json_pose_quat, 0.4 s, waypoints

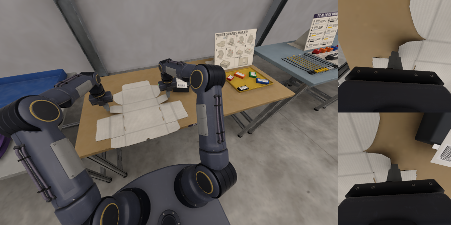R 602 -198 42, 0 -4 -100, 0 -100 4, 0. L 604 206 42, 0 4 -100, 1 -100 -4, 0. Base. Head -18 52. Camera 45 -23 598, 58 -19 -79, -31 -95 0
{"right": {"position": [0.602, -0.198, 0.042], "rotation": [0.021, 1.000, -0.002, 0.000], "gripper": 0.000}, "left": {"position": [0.604, 0.206, 0.042], "rotation": [0.020, -1.000, -0.003, -0.001], "gripper": 0.000}, "base": [0.000, 0.000, 0.000], "head": [-0.315, 0.907]}

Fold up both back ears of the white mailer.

{"right": {"position": [0.602, -0.209, 0.027], "rotation": [-0.010, 1.000, -0.001, -0.002], "gripper": 0.001}, "left": {"position": [0.604, 0.216, 0.026], "rotation": [-0.009, -1.000, -0.001, 0.002]}}
